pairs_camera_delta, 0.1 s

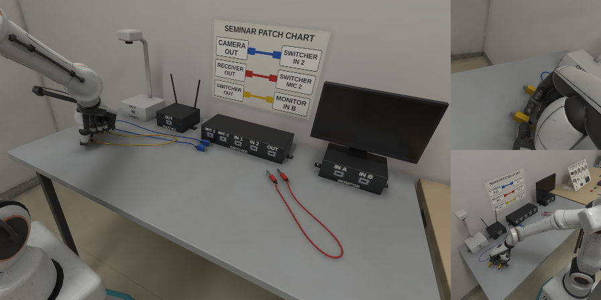R -481 -32 892, -26 84 47, -11 -51 85, 4, tips 24 47 154, 26 84 156, 9 62 103, -14 57 92, -30 56 83. Base. Camera 467, 6 -86 -51

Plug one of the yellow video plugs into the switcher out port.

position x=-1 y=-14 z=-4 rotation rx=-6.2 ry=+0.9 rz=-0.4 grip=-4 thumb thumb_x=+1 thumb_y=+4 thumb_z=-1 index index_x=+1 index_y=-4 index_z=-1 middle middle_x=+0 middle_y=+0 middle_z=-1 ring ring_x=+0 ring_y=+0 ring_z=+0 little little_x=+1 little_y=+0 little_z=+0
